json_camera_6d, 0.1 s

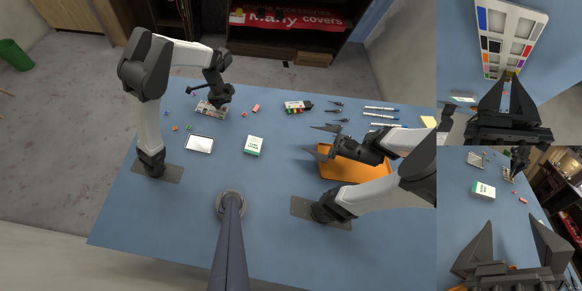R 315 -24 596, -76 -33 57, 26 -94 -21, 75. L -3 -177 774, 35 51 79, 33 -85 40, 15. Camera 1426, 0 -47 -88
{"right": {"position": [0.315, -0.024, 0.596], "rotation": [-0.602, 0.009, -0.799, 0.258, -0.944, -0.205], "gripper": 0.075}, "left": {"position": [-0.003, -0.177, 0.774], "rotation": [-0.875, -0.122, 0.469, 0.334, -0.853, 0.401], "gripper": 0.015}}

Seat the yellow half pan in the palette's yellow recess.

{"right": {"position": [0.315, -0.024, 0.596], "rotation": [-0.602, 0.009, -0.798, 0.258, -0.944, -0.205], "gripper": 0.075}, "left": {"position": [-0.003, -0.177, 0.774], "rotation": [-0.874, -0.119, 0.472, 0.335, -0.851, 0.405], "gripper": 0.014}}
